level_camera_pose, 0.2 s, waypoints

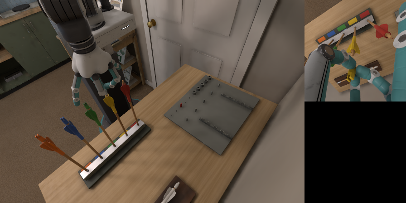R -195 339 357, -3 100 3, 80 4 -60, 5, tips 0 -12 133, 99 -32 140, 5 7 130, -7 10 132, -89 -29 145. Base. Camera 718, -9 76 64, 99 11 0
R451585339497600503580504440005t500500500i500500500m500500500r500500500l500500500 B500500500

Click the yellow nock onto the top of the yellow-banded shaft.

R451585340496600505577506437000t499505496i501500500m498498498r503495496
